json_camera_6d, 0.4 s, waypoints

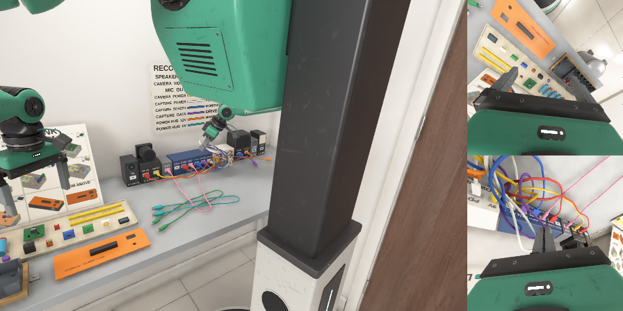R -136 -33 1133, -53 74 42, -21 36 -91, 2. L -440 93 589, -6 92 38, -36 34 -87, 110. Base. Camera 548, 5 -92 -39
{"right": {"position": [-0.136, -0.033, 1.133], "rotation": [0.821, 0.570, 0.039, -0.209, 0.365, -0.907], "gripper": 0.002}, "left": {"position": [-0.440, 0.093, 0.589], "rotation": [0.930, 0.188, -0.316, -0.364, 0.340, -0.867], "gripper": 0.110}, "base": [0.000, 0.000, 0.000]}

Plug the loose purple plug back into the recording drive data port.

{"right": {"position": [-0.144, -0.035, 1.132], "rotation": [0.821, 0.569, 0.058, -0.192, 0.370, -0.909], "gripper": 0.000}, "left": {"position": [-0.440, 0.092, 0.589], "rotation": [0.930, 0.188, -0.316, -0.364, 0.340, -0.867], "gripper": 0.110}, "base": [0.000, 0.000, 0.000]}
